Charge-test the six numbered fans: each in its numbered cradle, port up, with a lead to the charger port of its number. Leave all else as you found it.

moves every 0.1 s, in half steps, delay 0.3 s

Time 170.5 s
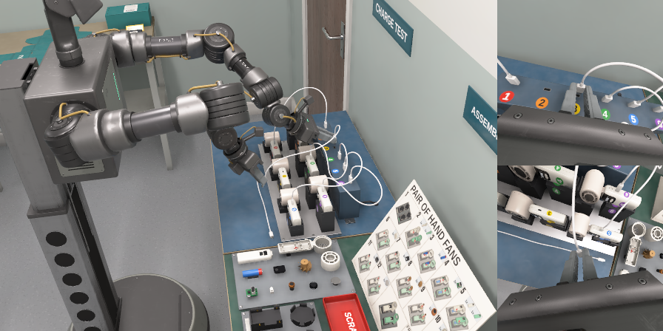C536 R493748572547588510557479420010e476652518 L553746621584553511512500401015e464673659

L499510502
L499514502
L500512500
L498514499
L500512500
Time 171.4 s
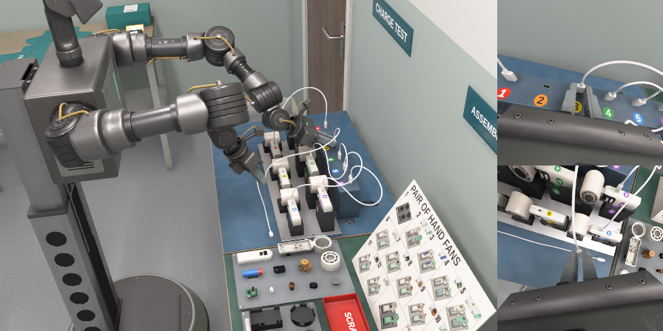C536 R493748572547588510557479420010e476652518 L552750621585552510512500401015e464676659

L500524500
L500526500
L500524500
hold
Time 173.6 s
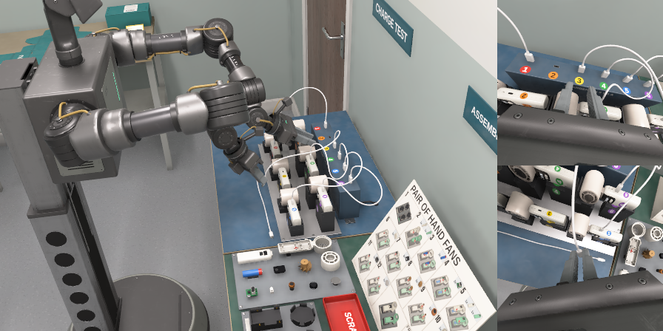C536 R493748572547588510557479420010e477652518 L529745619583555508510500400028e463671667

R503492539515520492500 L433532545523544531500
R508492553518524491500 L456542559525550535500
R511496554517524493500 L465542563525552535500
R517502553520524492500 L458540564525552535500
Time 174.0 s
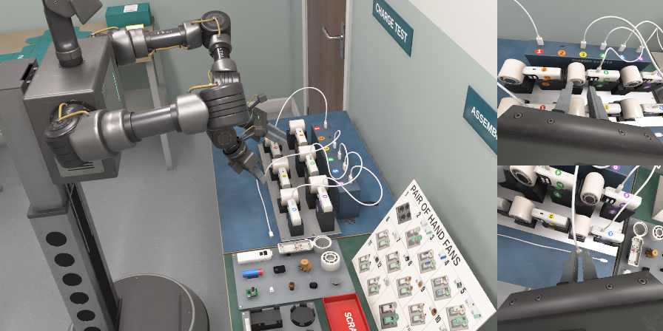C536 R493748575549587511553481417010e477652519 L511745622578563500492509401028e461669675

R521506553520524490500e498516555 L445534562527550535500
R525510554519522483500 L434528559530548535500
R524512556518522477500 L432526558528546534500
R521514553514520476500 L442526554525542530500
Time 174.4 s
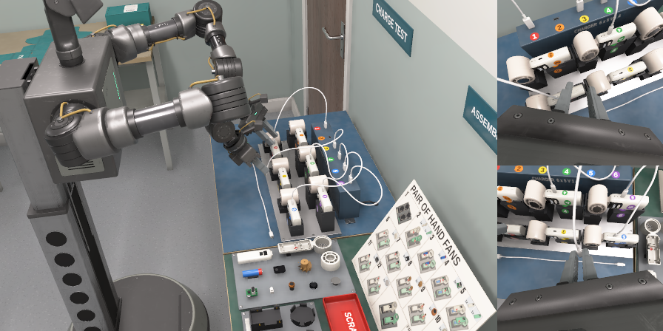C536 R496748586556582513537490408010e477654529 L502753635558580489456520413028e453666695

R520514545512516475500 L457522548523536527500e496482505
R516512532509512478500 L471518537518528522500e499482497
R510510520506508483500 L483514525514522518500
R507506512503504488500 L489510517510514512500
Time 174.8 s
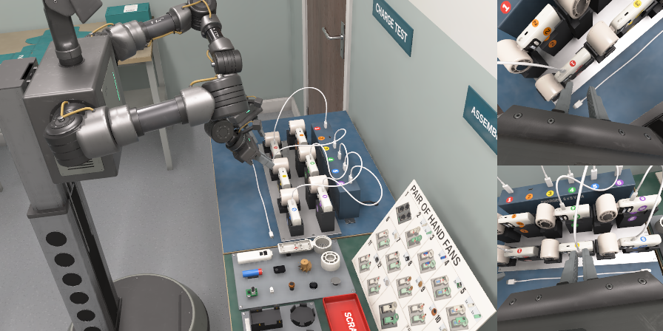C536 R501750598570570513521497402010e474662547 L489759647534594491425521438028e448661702

R506504510503504493500 L496504509506508505500
R512512512503506488500 L497502505503504504500
R518520518505508485500 L499502502
R522522519503506486500
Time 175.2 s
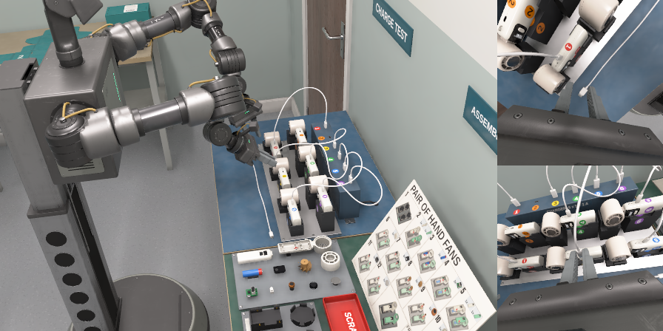C536 R503752601577563512517498401010e472666553 L487761651525597495417519448028e449659701

R520520514503504490500
R515516505
R510510503502500496500
R504506500
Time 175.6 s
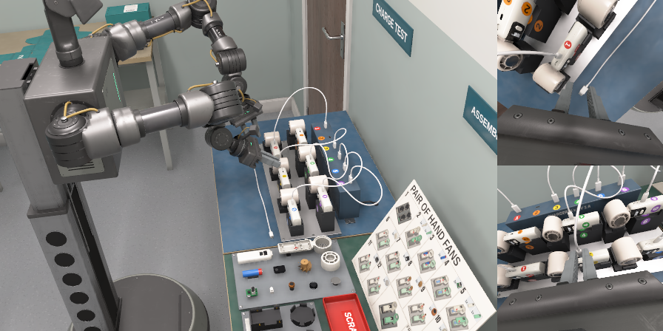C536 R507755604582556510512499401010e470672559 L486761651524597495416518449028e449659701

R502504501e503510493
R502502501e503512488
Re507512486
R501502498
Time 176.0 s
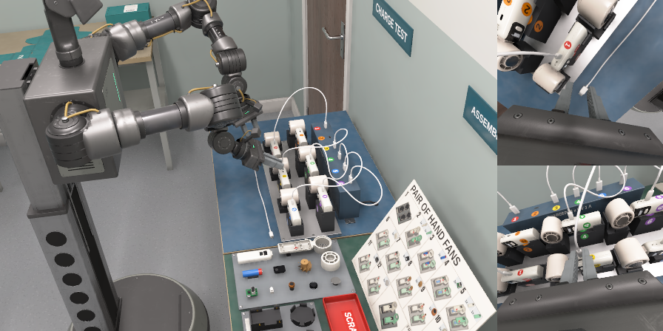C536 R509758605583554510512500401010e470675560 L486761651524597495416518449028e449659701

hold
hold
hold
hold
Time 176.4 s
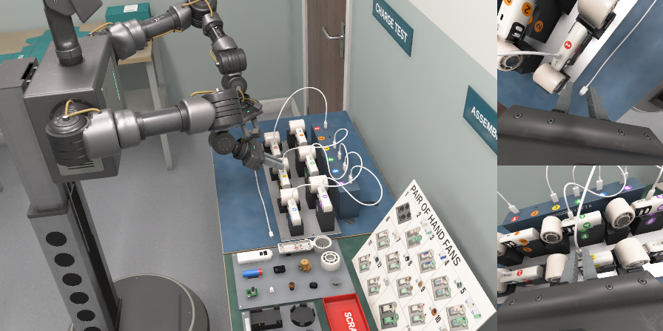C536 R509758605583554510512500401010e471677557 L486761651524597495416518449028e449659701

R500502504
R498506508497498501500
R498512508
R498514504
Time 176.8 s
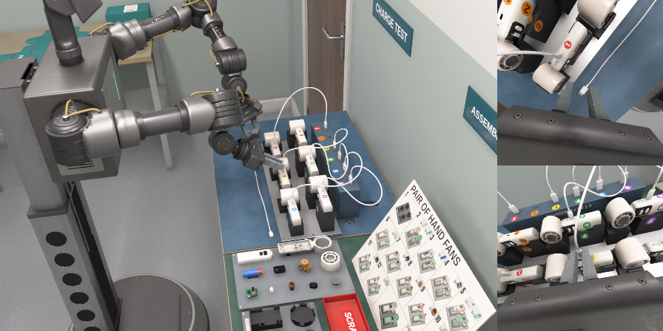C536 R509758605583554510512500401010e471677557 L486761651524597495416518449028e449659701

R500514500e500516496
R500512500e503520490
R500510500e503520488
R500512500e503518490
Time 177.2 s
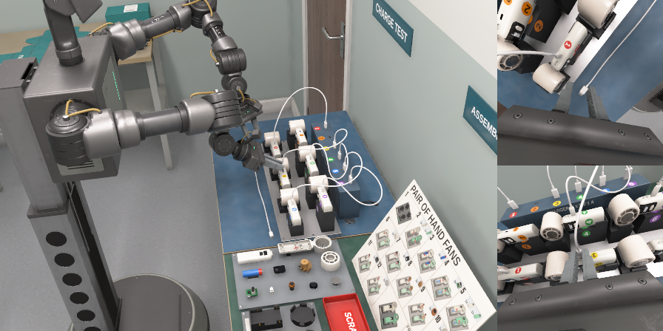C536 R509760606583555510513499401010e470678558 L486761651524597495416518449028e449659701

R500516500501500503500e503514490
R500520500500500504500e502512492
R500526500e502514492
R499532497e501520489
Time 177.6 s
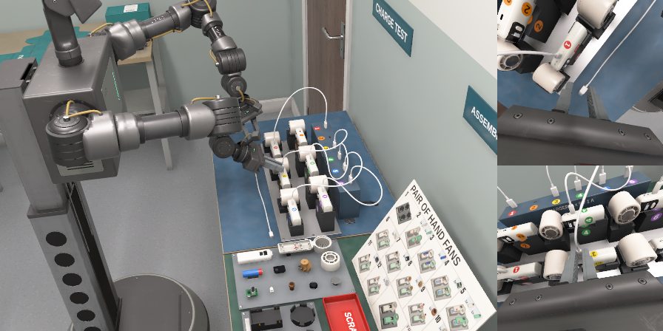C536 R509761606584554510512499401010e470682556 L486761651524597495416518449028e449659701

R499530497e501518489
R498526499500500509500
hold
hold
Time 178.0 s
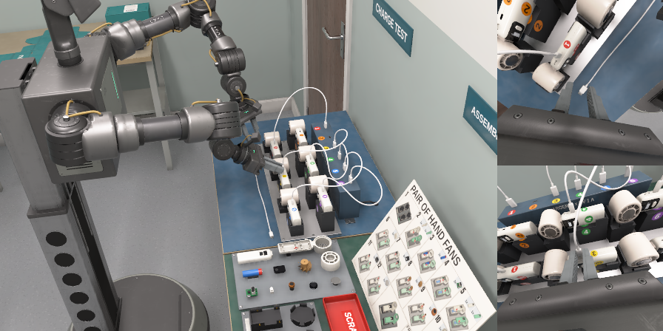C536 R509763606584553510513499401011e470685555 L486761651524597495416518449028e449659701

hold
R500508500498500504500
R500500500499500502510
R500498500500500500505
hold
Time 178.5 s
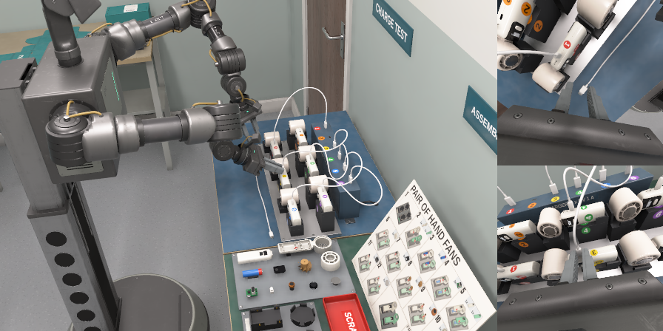C536 R509763606584554510513499401010e471685555 L486761651524597495416518449028e449659701

hold
hold
R500500500
hold
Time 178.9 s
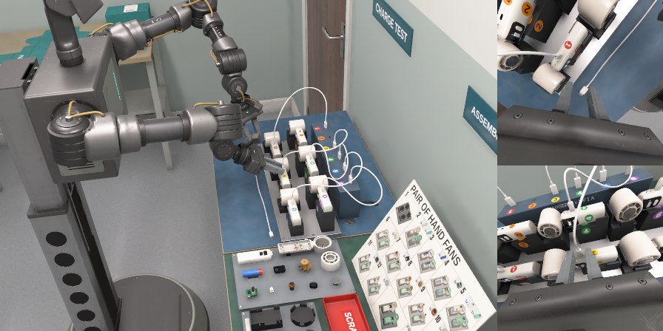C536 R509763606584554510513499401019e470685555 L487761651524597495416518449028e449659701

R500498500
R500494500
R500492500
R500494500
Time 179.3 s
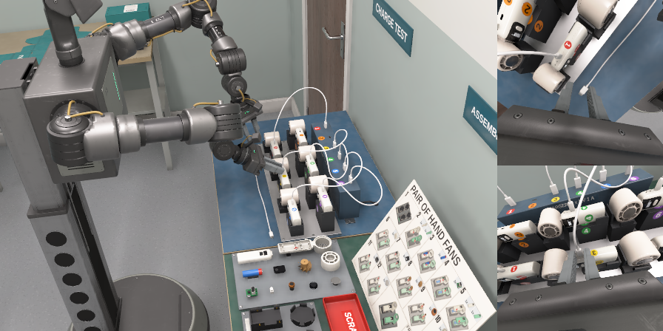C536 R509763606584554510513499401015e470685555 L487761651524597495416518449028e449659701

hold
hold
R498500499500500500485
hold
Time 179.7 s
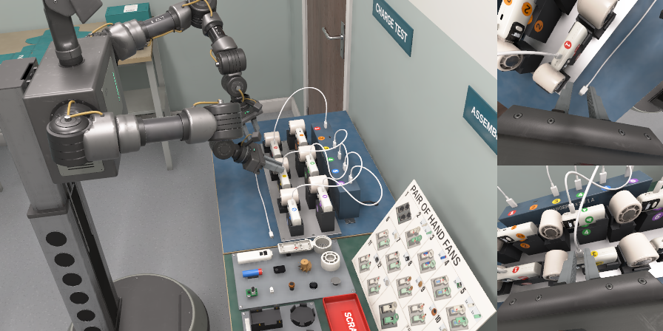C536 R509762606584554510513499401015e471684555 L486761651524597495416518449028e449659701

hold
R500500500
hold
hold
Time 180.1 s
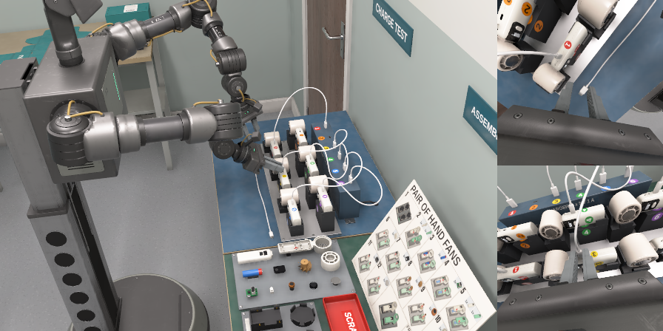C536 R509762606584554510513499401010e471684555 L486761651524597495416518449028e449659701

hold
R500502500499500502500
R500508500
R500514500
R500518500501500503500
R500524500499500506500
R500522500
R500524500
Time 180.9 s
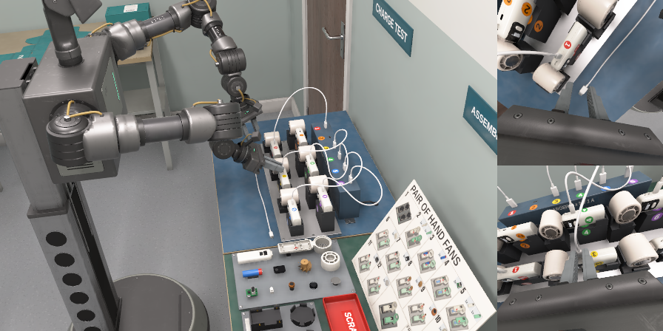C536 R509762606584553510512499401010e470685555 L486761651524597495416518449028e449659701

R500526500
hold
hold
hold
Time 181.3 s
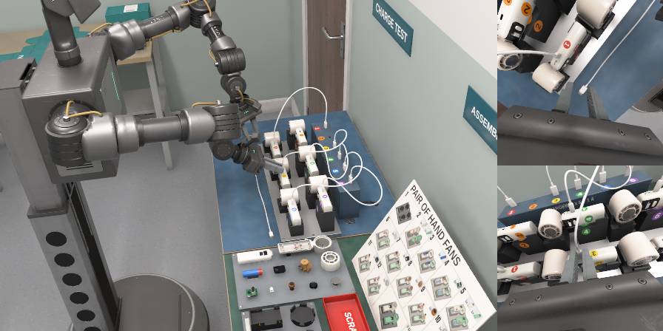C536 R509763606584553510512499401010e470685555 L486761651524597495416518449028e449659701

R500512500
R500502500498500508513
R500500500
R500500500500500504500
R498496499
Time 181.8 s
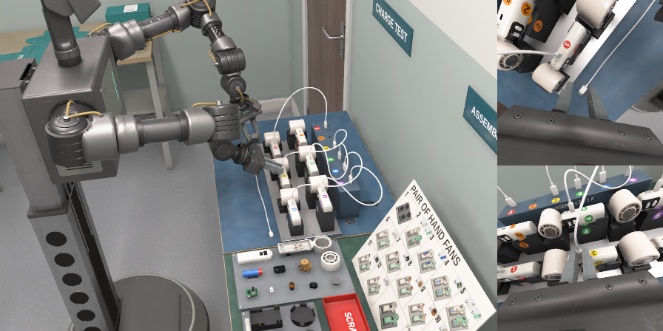C536 R509763606584553510512499401010e470685555 L486761651524597495416518449028e449659701

R494496499
R481488498
R467480495499498502500 L500502500
R464474491497488512500 L495504502507504503500
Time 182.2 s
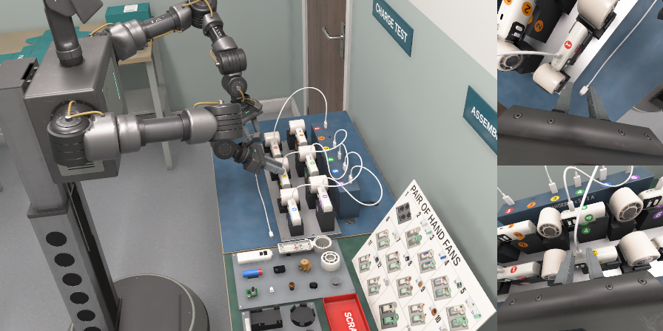C536 R509763606583556510512499401023e471684555 L486761651524597495416518449028e449659701

R471476486491478522500 L492508503514508509500
R487482476486468533500 L491508500517510511500
R499494470483460540500 L494510499515510510500
R508498466479456543500 L495510502514508509500
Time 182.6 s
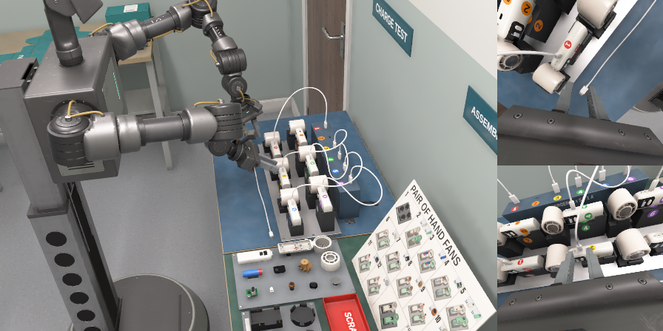C536 R503759605579560513517498402023e473680550 L486761652522597497415518451028e451659698

R506498465475454541500 L494510504512508508500e513510477
R502498459472452540500 L494510504512508508500e512516479
R498500450469452536500 L494510504512508508500e512518479
R494502439465454532500 L495512502514508509500e515512469
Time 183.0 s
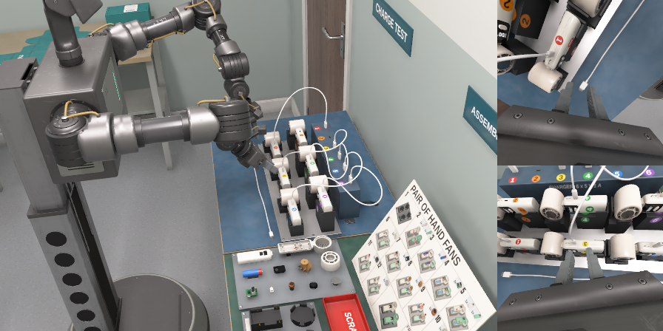C536 R502758600559578521540494408023e477672534 L485763652516598505411517457028e453658693

R488504429461456525500 L495512502514510509500e515510469
R480508422455456518500 L496512505514510511500e517508460
R476510417454456513500 L495512506516510512500
R474516416452458512500 L495514506520512514500
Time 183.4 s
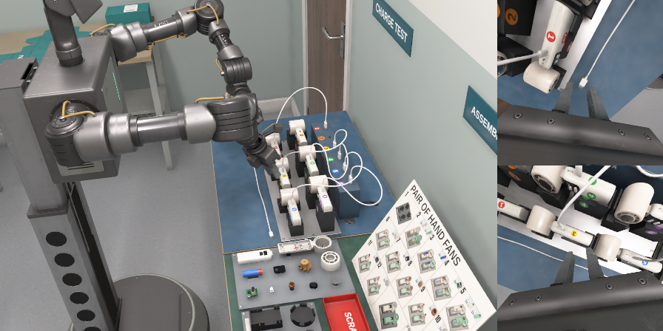C536 R502758590532593517569490428023e478664524 L484765652511599512408515464028e456661689

R477518415451458510497 L495512506523512513500
R480526417453458510500 L497512507524510514500
R485532421454458513500e494508553 L497514507526510515497
R493538428454458518500e494522559 L495514506526508515500
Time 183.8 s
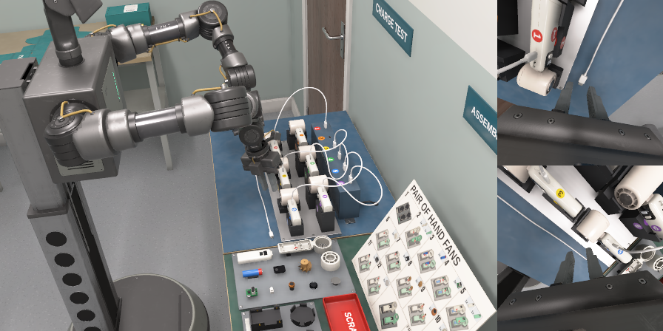C536 R497760572519598491590479461023e477658529 L483768653504597525404510474028e460663677

R501540438456462521500 L495516506526508515500
R507542453465468521500 L497516507523506511500
R512536466473476518500 L497516505518506509500
R510528478483486512500 L498514504511504505500
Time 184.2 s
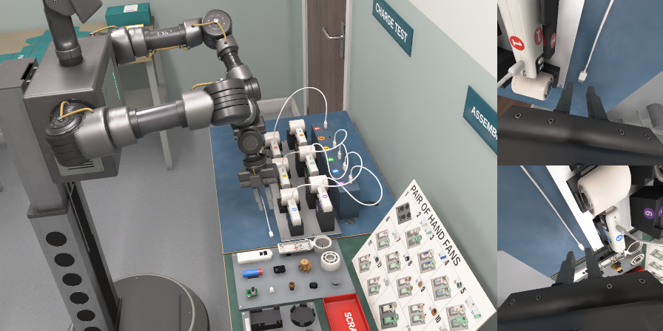C536 R495767557515592465598482495020e476662539 L482771655496591541402504481025e464668663

R507522490490492506500 L499514502505502503500
R504514495495496502500 L499510502
R503510499497498501500 L499506502502500501500
hold
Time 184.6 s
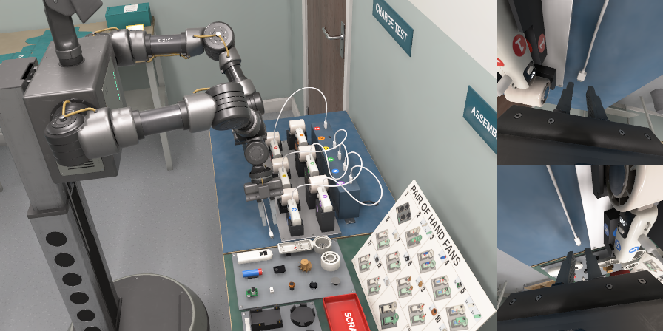C536 R497773551511587453599493511020e475668545 L481774656493586551401501485025e464671656

hold
hold
R497512501 L500514500
R495526502500498500500 L500528500501502498500
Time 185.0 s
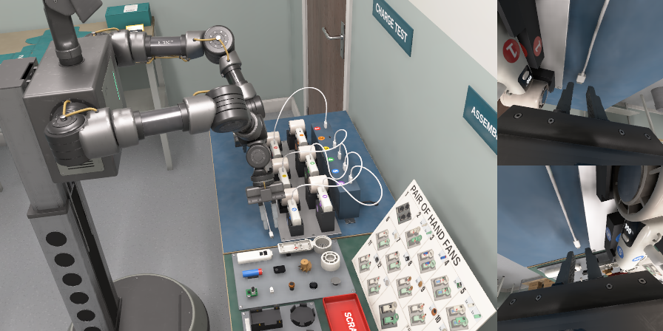C536 R497775550511586451599495513020e475670547 L481775656492585552401500485025e464673655

R496530503 L500532500
R499524502 L500524500
R500516500 L500516500
R498510499501498498480 L500510500500500500475
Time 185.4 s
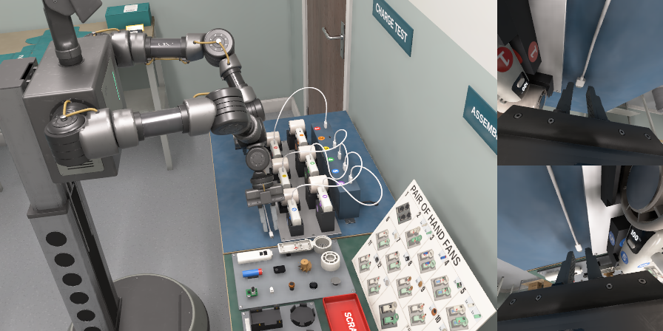C536 R497779550512586451599495514020e474673547 L481779656493585552401501486025e464676654

L500504500
R498504499502500501500
hold
R502498501 L504498500
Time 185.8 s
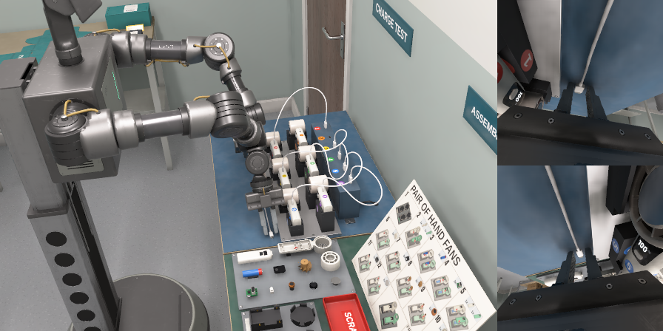C536 R497781550513586451599494515019e474675548 L481781656492585553401500486017e464678653

R500472509503502499500 L504474491496500498500
R496444518506504496500 L506444478492498494500
R488424530518512491500 L508426457479490483500
R481424535529520485500 L510428438466484474500
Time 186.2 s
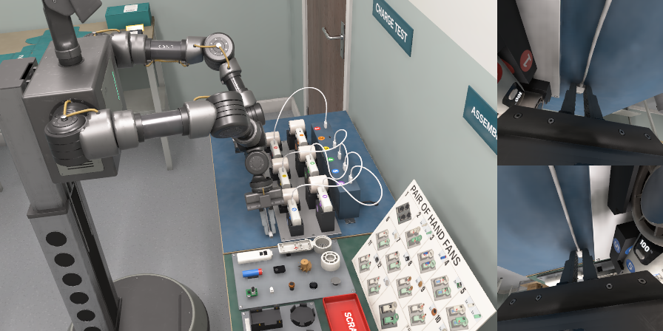C536 R497781551512587452599495515010e474675547 L481781656493585552401500486015e464678653

R484440532538526481500 L514444435457480470500
R489458528542528478500 L517462442454478467500
R495470520543530476500 L517472451452476466500
R499472515543532476500 L517470455452476466500
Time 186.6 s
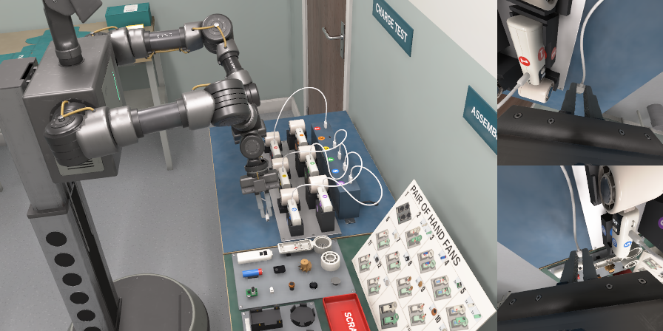C536 R494767557515592463599485504010e476663541 L483767646501593537403510478015e464666661

R499468511541534475500 L515464460453474464500
R500464509538534476500e497480434 L513460464453474464500
R498462508536536475500e495480451 L514458467454474462500
R500464509534534476500 L514462471458476466500
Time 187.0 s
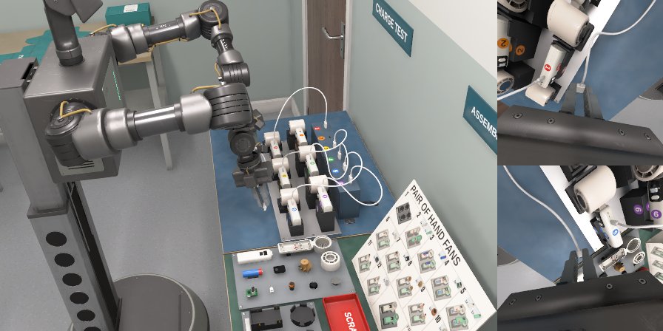C536 R493760560525596487593472476010e477656524 L487761636520598508412522457015e460661679

R499478506523524485500 L511474483473484478500
Le493502514
R501500498 L501500498
L501502498500500500500
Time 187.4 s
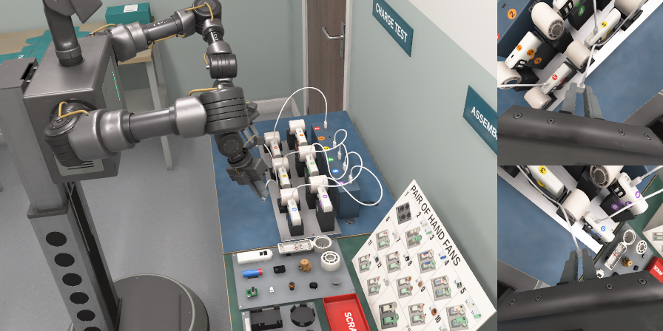C536 R493753562540591503578467447010e476652512 L489752630545588485429525435015e453664696

hold
hold
hold
B500500501
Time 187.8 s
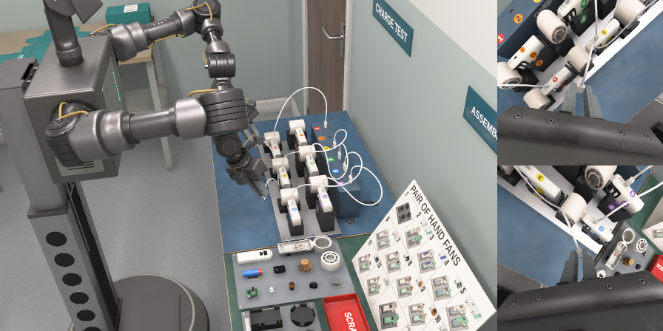C536 R493753562541591503577467446010e476652512 L490752630546588484429525434015e452663696

L498500499 B500500510
B500500526
R498500504 L498500504 B500500544
B500500558
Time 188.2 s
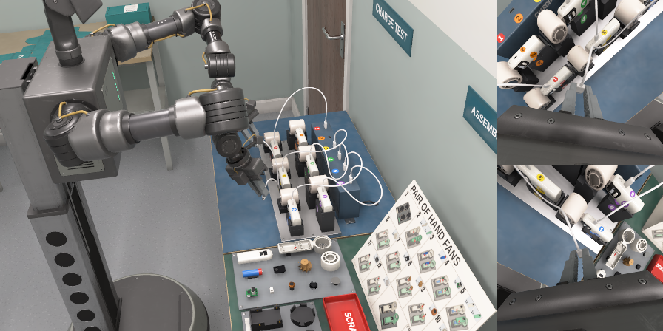C536 R494753563541591503578467447010e477652513 L489752631546588485430525434015e452663697

R499498506 L499500506 B500500566
L498500503 B500500566
R500500500 B500500559
L500498497 B500500548
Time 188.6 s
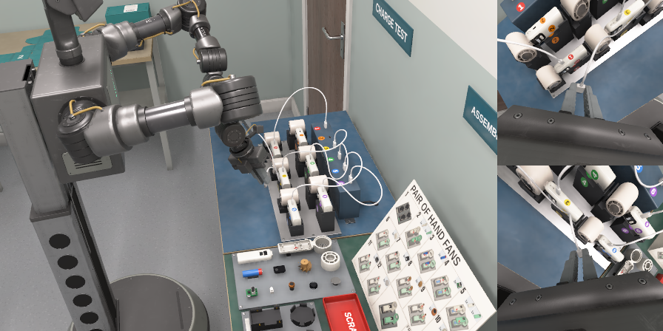C536 R495753581540591509584467457010e484652526 L482753647547588491439525425015e439663706

R500500497 B500500532
B500500515
R501500496 L503500494
hold
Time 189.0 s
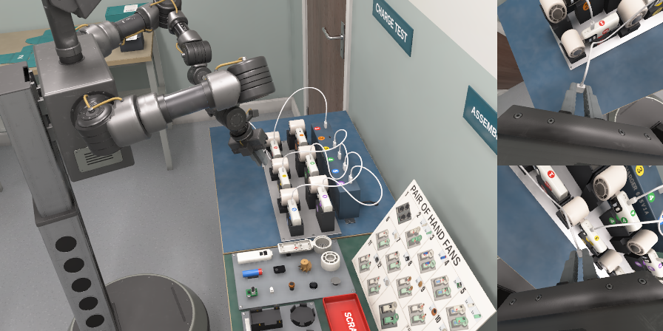C536 R493753604538591515590467472010e492652551 L469752668548587499452525416015e414663719

hold
hold
hold
R501498499506508500500 L522492477493494490500
